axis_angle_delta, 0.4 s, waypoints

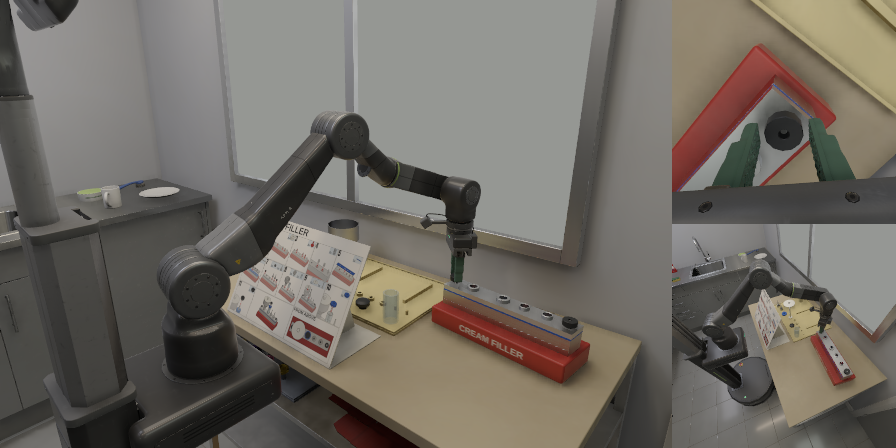R 710 -191 136, 0 0 -100, 73 69 0, 40. Base. Camera -298 -807 665, 65 70 -32, 73 -69 -2

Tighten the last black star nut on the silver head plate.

position: -0.1 0.0 0.0; rotation: 0.00 0.01 1.00 5.6; gripper: 0.0
base: 0.0 0.1 0.0
